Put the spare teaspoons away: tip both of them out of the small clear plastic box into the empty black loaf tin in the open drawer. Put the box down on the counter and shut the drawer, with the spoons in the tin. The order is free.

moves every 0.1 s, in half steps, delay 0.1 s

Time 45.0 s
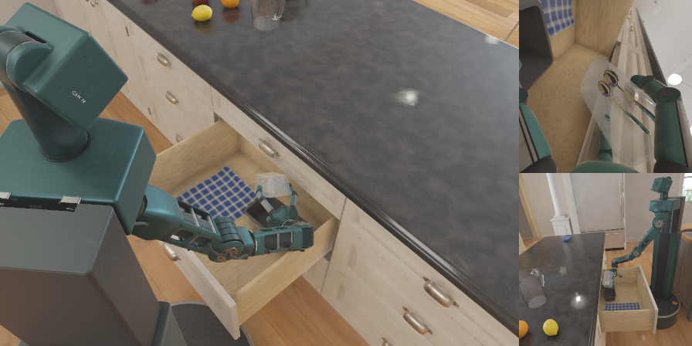C550 R510769454471503596514401508129t500384632i545526656m455526656e476717379

R497468492515502517500
R498478496511504513500
R498486496507504511500
hold
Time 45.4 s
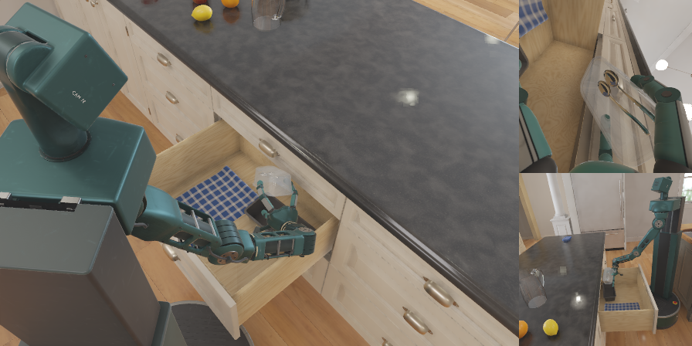C550 R509762452473490596526404497129t500384632i545526656m455526656e476717377

hold
hold
R500480480495480494500
R495460465491460491500
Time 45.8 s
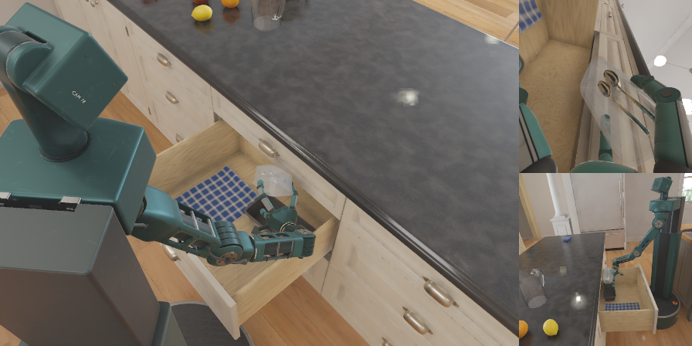C550 R509761452475488596529404496129t500384632i545526656m455526656e476718377

R478428498504456498500
R454412544523460512500
R444414570531470517500
R466446551521484512500
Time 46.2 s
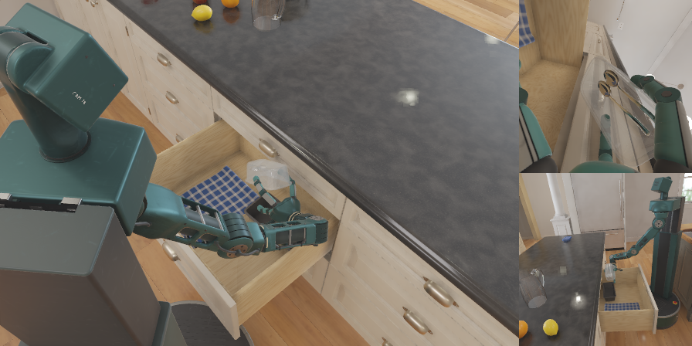C550 R504749452450485585529404500129t500384632i545526656m455526656e482712381

R546544458479510486500
R610614383449526468500
R536534459487508493500
R429420578536482523500
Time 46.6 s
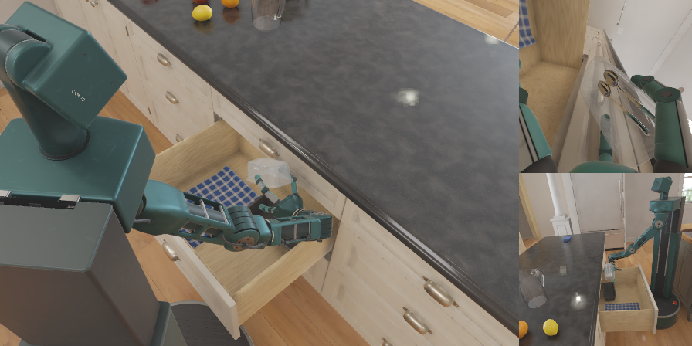C550 R510754447451495587523403508129t500384632i545526656m455526656e487709380

R469476536510494505500
R569582423462518477500
R529526462489508493500
R434418571536482523500
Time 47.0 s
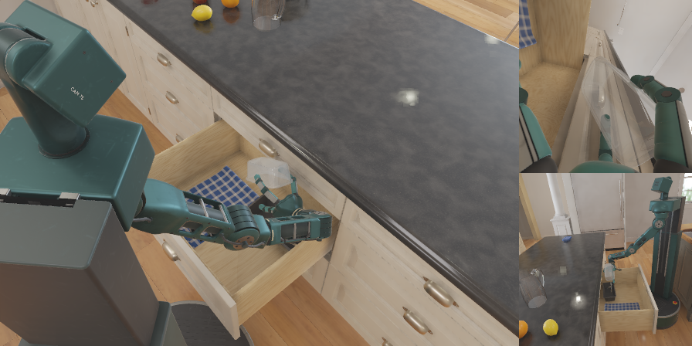C550 R510754448451496587523403508129t500384632i545526656m455526656e487709380

R471476532511492507500
R573588422460520475500
R556558434473514484500
R472462526517492511500
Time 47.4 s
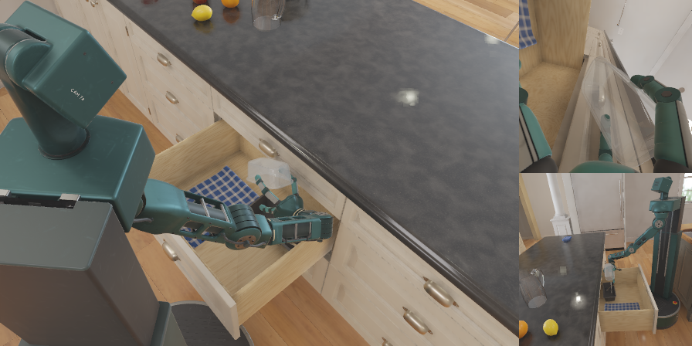C550 R510755448451497587523403509129t500384632i545526656m455526656e488708380

R467462537515492511500
R511518489490504495500
R529532466485508491500
R516514481
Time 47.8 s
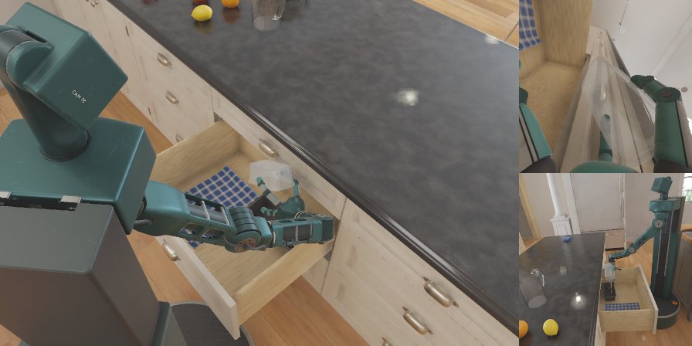C550 R509753448451494587525403507129t500384632i545526656m455526656e487709380

R504502494
hold
hold
hold
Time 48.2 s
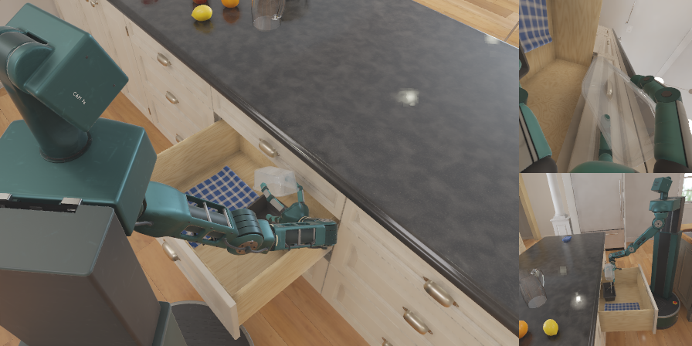C550 R512755446452497588523403509129t500384632i545526656m455526656e488708379

R498514502493500493500
R496532506485498487500
R491546509478498480500
R495550512474498474500
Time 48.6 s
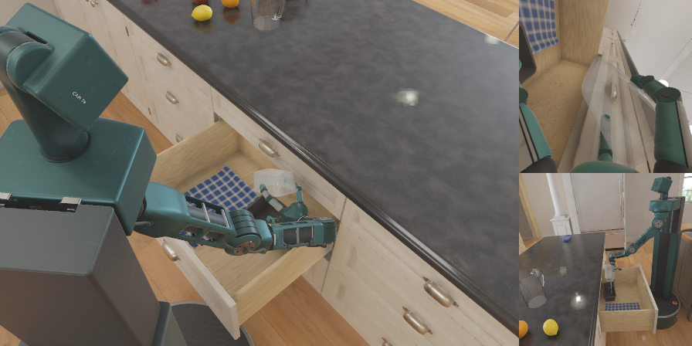C550 R511758446451504587519403515129t500384632i545526656m455526656e486710380

R497548508472496472500
R503540506472498470500
R506532504475498468500
R508526503477500466500
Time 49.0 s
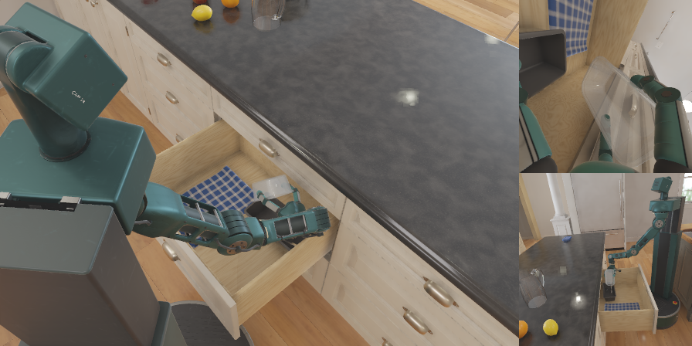C550 R511768448453529583500406533129t500384632i545526656m455526656e480713382

R512522501479502466500
R514522501481504468500
R518528499486506473500
R516538499492506479500
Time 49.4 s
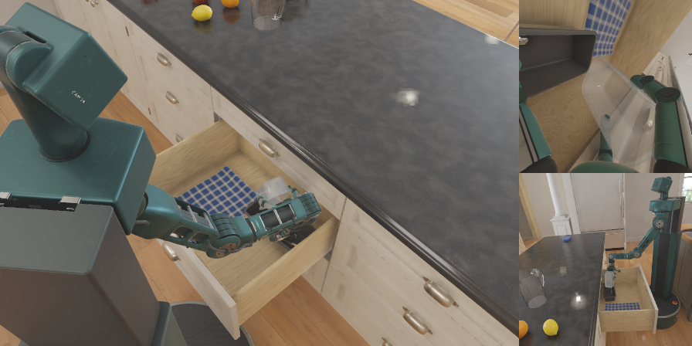C550 R513774448463552577478415547129t500384632i545526656m455526656e473718382

R510546497499506488500
R504546498504504496500
R498540500506502504500
R494530503505500508500
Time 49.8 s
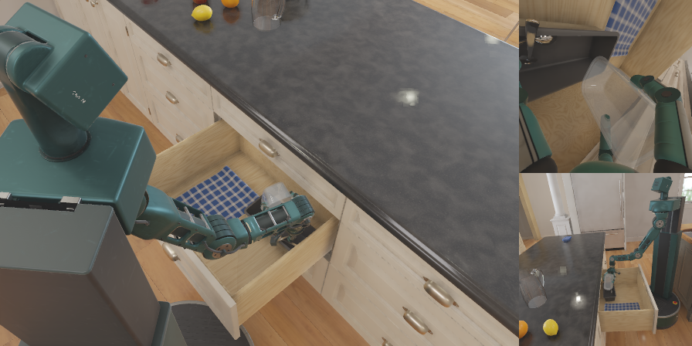C550 R516783448471557577472418550129t500384632i545526656m455526656e471719382

R489518509505498510500
R487506515505496512500
R482498523505494514500
R482494529505494514500
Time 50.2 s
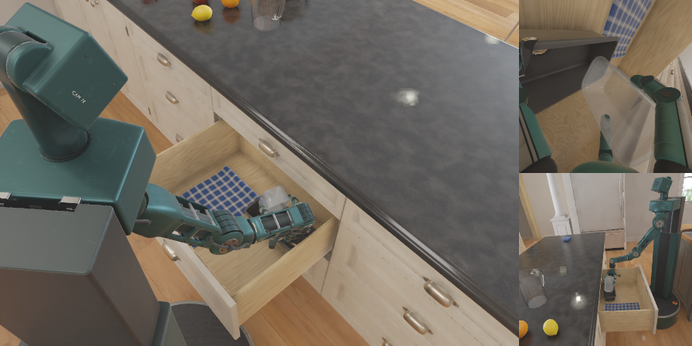C550 R513787450466552579478414546129t500384632i545526656m455526656e476715384

R473498538507494513500
R466500545509496511500
R458500551513496507500
R454496550516496501500
